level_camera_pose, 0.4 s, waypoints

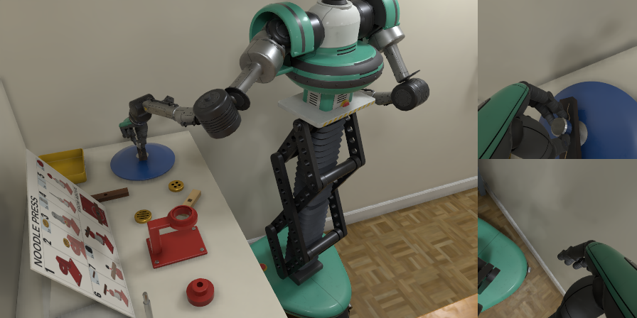R 358 891 1416, 27 91 -32, -59 42 69, 96, tips 15 -12 123, 21 106 124, 4 106 125, -13 107 122, -28 104 102. L -334 744 1133, 2 100 0, 64 -1 -77, 19, tips 16 -32 123, 25 -66 126, 5 -66 124, -10 -42 56, -22 -41 51. Base. Camera 1711, 1 58 81, 100 -1 0
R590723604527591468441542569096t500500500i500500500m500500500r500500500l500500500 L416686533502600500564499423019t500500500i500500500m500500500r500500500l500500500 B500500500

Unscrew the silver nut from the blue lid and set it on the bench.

R589723604 L417686533502600501600498493004t503478492i497516495m500511496r499499499
